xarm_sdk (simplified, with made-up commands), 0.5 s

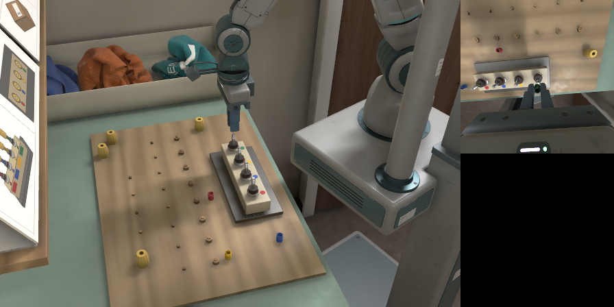R 272 308 130, -1 -1 -100, 93 -37 0, 12. Base. Camera -544 916 867, 63 -46 -63, -59 -81 0
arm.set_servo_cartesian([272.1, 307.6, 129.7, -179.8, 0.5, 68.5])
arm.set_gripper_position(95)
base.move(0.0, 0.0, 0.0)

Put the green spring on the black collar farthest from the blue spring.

arm.set_servo_cartesian([273.0, 305.3, 121.4, -179.9, 0.6, 68.5])
arm.set_gripper_position(59)
base.move(0.1, 0.0, 0.0)
